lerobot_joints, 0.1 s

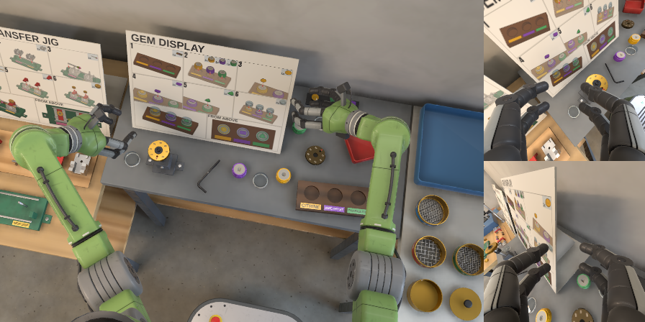R joints 1 19 34 40 76 -81 64, 706 -16 171, 41 74 -53, 71 -62 -32, 48, tips 18 -32 147, 18 32 147, -18 32 147, -18 -31 147. L joints 43 -6 65 48 79 -116 47, 545 411 190, 54 -37 -76, -68 -72 -13, 49, tips 18 32 147, 18 -32 147, -18 -32 147, -18 32 147. Torso joints 785. Base. Camera 176 41 1301, 30 6 -95, 20 -98 0
{"right_j1.pos": 0.6, "right_j2.pos": 19.5, "right_j3.pos": 34.1, "right_j4.pos": 40.2, "right_j5.pos": 76.5, "right_j6.pos": -80.8, "right_j7.pos": 64.4, "right_grip.pos": 38, "right_thumb_x.pos": 18.4, "right_thumb_y.pos": -31.8, "right_thumb_z.pos": 146.5, "right_index_x.pos": 18.4, "right_index_y.pos": 31.8, "right_index_z.pos": 146.5, "right_middle_x.pos": -18.4, "right_middle_y.pos": 31.8, "right_middle_z.pos": 146.5, "right_ring_x.pos": -18.4, "right_ring_y.pos": -31.5, "right_ring_z.pos": 146.9, "left_j1.pos": 43.1, "left_j2.pos": -6.1, "left_j3.pos": 64.9, "left_j4.pos": 48.1, "left_j5.pos": 78.8, "left_j6.pos": -116.3, "left_j7.pos": 47.2, "left_grip.pos": 39, "left_thumb_x.pos": 18.4, "left_thumb_y.pos": 32.3, "left_thumb_z.pos": 146.8, "left_index_x.pos": 18.4, "left_index_y.pos": -32.3, "left_index_z.pos": 146.6, "left_middle_x.pos": -18.4, "left_middle_y.pos": -32.3, "left_middle_z.pos": 146.6, "left_ring_x.pos": -18.4, "left_ring_y.pos": 32.3, "left_ring_z.pos": 146.6, "t1.pos": 785.3, "forward.pos": 0.0, "left.pos": 0.0, "turn_left.pos": 0.0}

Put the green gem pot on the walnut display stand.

{"right_j1.pos": -0.4, "right_j2.pos": 24.6, "right_j3.pos": 32.9, "right_j4.pos": 37.3, "right_j5.pos": 73.6, "right_j6.pos": -86.0, "right_j7.pos": 61.7, "right_grip.pos": 38, "right_thumb_x.pos": 18.4, "right_thumb_y.pos": -31.6, "right_thumb_z.pos": 147.2, "right_index_x.pos": 18.4, "right_index_y.pos": 32.3, "right_index_z.pos": 147.0, "right_middle_x.pos": -18.4, "right_middle_y.pos": 32.3, "right_middle_z.pos": 147.0, "right_ring_x.pos": -18.4, "right_ring_y.pos": -31.7, "right_ring_z.pos": 147.0, "left_j1.pos": 41.6, "left_j2.pos": -4.2, "left_j3.pos": 67.7, "left_j4.pos": 43.5, "left_j5.pos": 77.3, "left_j6.pos": -121.3, "left_j7.pos": 56.7, "left_grip.pos": 39, "left_thumb_x.pos": 18.4, "left_thumb_y.pos": 32.2, "left_thumb_z.pos": 146.8, "left_index_x.pos": 18.4, "left_index_y.pos": -32.8, "left_index_z.pos": 146.9, "left_middle_x.pos": -18.4, "left_middle_y.pos": -32.8, "left_middle_z.pos": 146.9, "left_ring_x.pos": -18.4, "left_ring_y.pos": 32.7, "left_ring_z.pos": 146.9, "t1.pos": 785.3, "forward.pos": 0.0, "left.pos": 0.0, "turn_left.pos": 0.0}
